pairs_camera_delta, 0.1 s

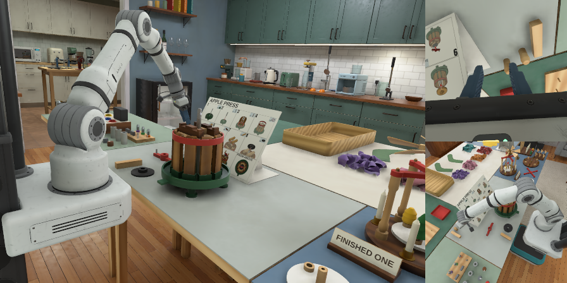R -127 -103 1409, 25 86 44, -41 -31 86, 40. Base. Camera 428, 7 -96 -26

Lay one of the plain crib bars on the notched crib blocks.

position x=-25 y=+8 z=+56 rotation rx=+1.8 ry=-6.4 rz=-6.5 | base forward=+0 left=+0 turn_left=+0.0
